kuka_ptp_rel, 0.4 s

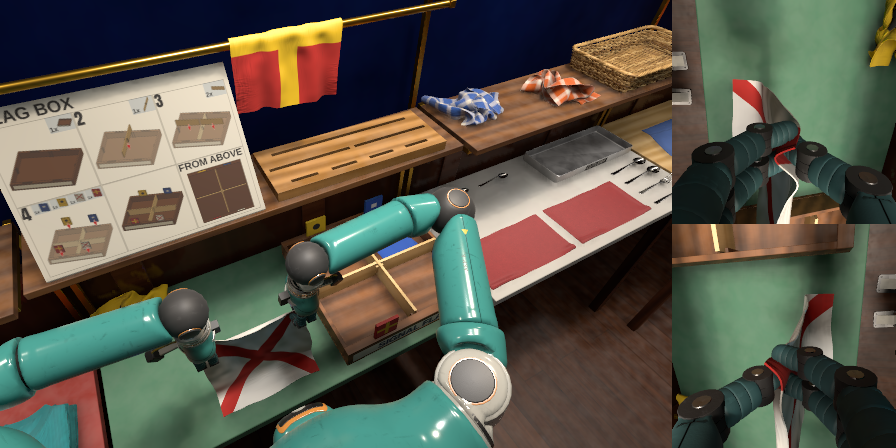R joints 107 60 -68 130 90 -91 -85, 392 -99 1015, 25 0 -97, -97 1 -25, 0, tips 0 -4 145, 12 0 146, -12 2 146. L joints 111 62 -73 130 91 -87 -87, 395 102 1017, 27 -1 -96, 96 -1 27, 0, tips 0 6 146, 12 1 145, -12 -1 147. Torso joints 452. Base. Camera -80 83 1795, 61 -35 -71, -48 -88 2

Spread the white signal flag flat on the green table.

R: PTP_REL {A1 -4.61, A2 -1.49, A3 -3.52, A4 -3.88, A5 -9.03, A6 3.39, A7 -3.31}
L: PTP_REL {A1 -4.85, A2 -1.84, A3 -3.47, A4 -4.06, A5 -8.90, A6 3.23, A7 -2.74}
L: GRIP(0.1)
